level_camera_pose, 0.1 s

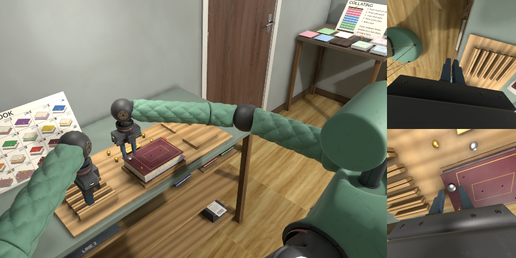R -271 817 1025, 0 100 0, 77 0 64, 34. L -328 729 684, 0 100 1, -70 -1 72, 6. Base. Camera 1733, 0 56 83, 100 1 0
R432704506500600500577500564034 L418682421500600501430499572006 B500500500

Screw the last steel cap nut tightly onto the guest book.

R432704506500600501542499591034 L418682421500600501430499572008
